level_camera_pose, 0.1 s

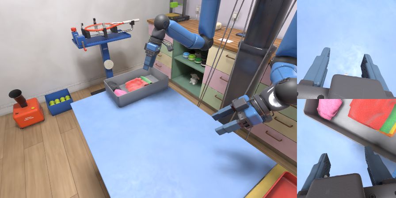R -13 401 803, -31 94 -13, 35 24 91, 64. L 233 427 398, -74 67 10, 13 0 99, 58. Base. Camera 607, -2 62 79, 100 3 0
R497600451469594487535524591064 L558607349426567510513500599058 B500500500

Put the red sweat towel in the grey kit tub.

R499597444462591484524527593070 L560604348426567505507500600065
